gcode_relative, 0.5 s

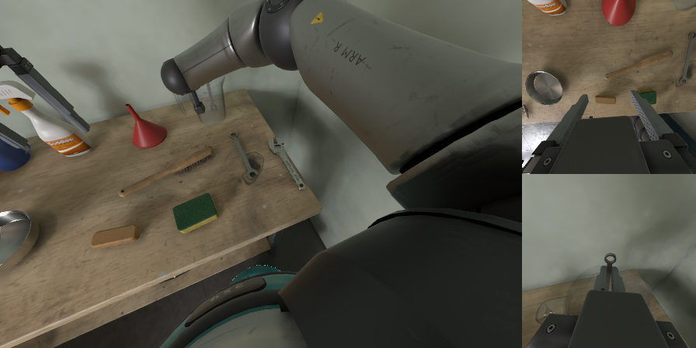R 692 -85 145, 86 -32 -40, -35 -94 0, 8. L 409 211 234, 0 0 -100, 0 -100 0, 80. Camera 75 -27 434, 51 -21 -83, -39 -92 0

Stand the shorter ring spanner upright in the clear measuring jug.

T1 G91 G1 X0.0 Y0.0 Z0.0 A0.0 B0.0 C0.0 S20.4
